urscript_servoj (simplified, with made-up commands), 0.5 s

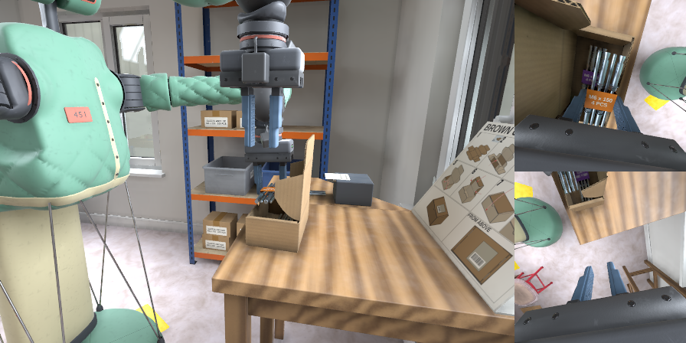R joints 105 54 -93 113 101 -94 -30, 706 -258 1057, 0 1 -100, 100 -3 0, 26. L joints 94 30 -97 114 87 -83 -9, 674 -13 901, 7 -1 -100, -100 5 -7, 48. Torso joints 589. Base. Camera 802 -663 1110, -24 94 -24, 97 25 1
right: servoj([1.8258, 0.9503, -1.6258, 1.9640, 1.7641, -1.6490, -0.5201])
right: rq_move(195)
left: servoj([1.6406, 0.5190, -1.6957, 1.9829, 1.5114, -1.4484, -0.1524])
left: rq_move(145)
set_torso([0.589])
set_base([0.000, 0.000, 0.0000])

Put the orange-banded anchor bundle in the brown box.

right: servoj([1.8230, 0.9507, -1.6200, 1.9661, 1.7634, -1.6523, -0.5176])
left: servoj([1.5720, 0.4854, -1.7448, 1.9032, 1.4324, -1.3867, -0.1931])
left: rq_move(168)
set_base([0.000, 0.000, 0.0008])
